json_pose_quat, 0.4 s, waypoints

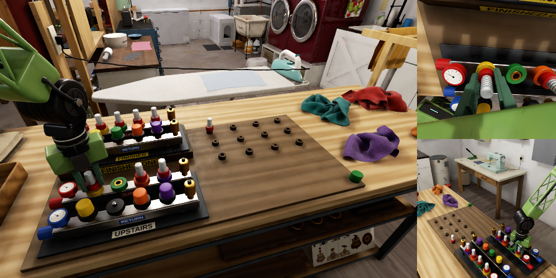R 652 190 936, 0 -1 -100, 89 -45 0, 29. Base. Camera 459 -259 1367, 71 40 -59, 49 -87 0
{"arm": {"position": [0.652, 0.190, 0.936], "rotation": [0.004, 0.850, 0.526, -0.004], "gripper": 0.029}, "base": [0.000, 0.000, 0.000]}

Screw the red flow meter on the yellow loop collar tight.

{"arm": {"position": [0.651, 0.189, 0.936], "rotation": [0.001, 0.964, 0.267, -0.010], "gripper": 0.039}}
